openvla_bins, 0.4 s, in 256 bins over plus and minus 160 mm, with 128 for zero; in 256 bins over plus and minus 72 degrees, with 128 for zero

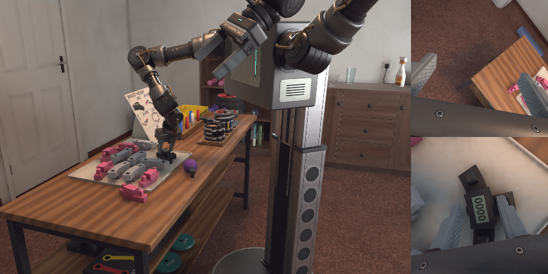R -186 58 1569, -22 74 64, 86 -16 48, 46. L 8 -159 727, -74 67 10, -33 -48 81, 110. Base. Camera 597, 0 -95 -31

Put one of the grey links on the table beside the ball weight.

116 93 130 127 120 124 106 128 128 128 128 128 128 255 128 128 128
